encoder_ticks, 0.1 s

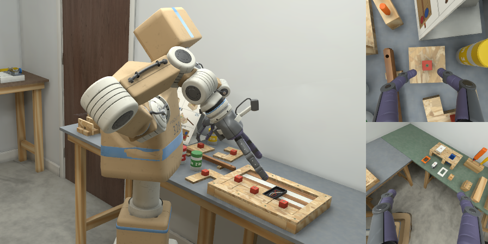R joints 33 113 17 142 -79 16 -122, 321 -432 1281, 68 -7 -73, -4 -100 6, 126, tips 0 -74 146, 0 74 147. L joints 88 76 -120 60 -71 0 -57, 206 711 917, -22 21 -95, 69 72 0, 43, tips 0 30 146, 0 -30 146. Torso joints 599. Base. Camera 160 -1376 1675, -3 95 -31, 100 5 7
2426,3333,2241,3663,1149,2234,658,126,0,-74,146,0,74,147,3045,2914,686,2725,1242,2050,1394,43,0,30,146,0,-30,146,599,0,0,2048

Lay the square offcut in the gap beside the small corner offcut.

2426,3333,2241,3663,1149,2234,658,126,0,-74,146,0,74,147,2980,2898,678,2696,1307,2082,1400,44,0,30,146,0,-30,146,599,0,0,2048
